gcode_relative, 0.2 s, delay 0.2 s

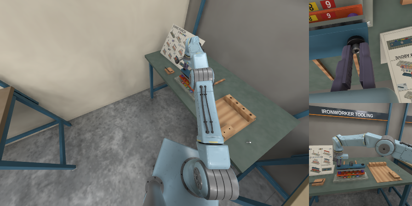R 763 232 149, 11 3 -99, 56 82 9, 12. Camera 5 210 699, 51 20 -84, 36 -93 0

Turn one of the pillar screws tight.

G91 G1 X0.6 Y-2.6 Z0.0 A2.4 B1.1 C-22.3 S0.0
